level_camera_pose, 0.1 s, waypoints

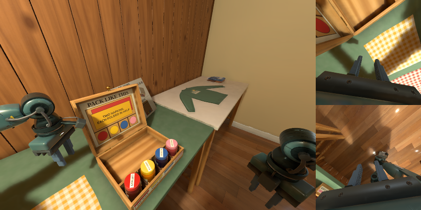R 315 407 182, -1 100 -1, 37 -1 -93, 36. L -327 355 278, 0 100 -1, 2 -1 -100, 36. Base. Camera 507, 0 46 89, 100 0 0
R579602296499600499537499407036 L418589319500600499502499400036 B500500500

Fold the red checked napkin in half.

R573600302500600499540499408036 L418589319500600500503500400036
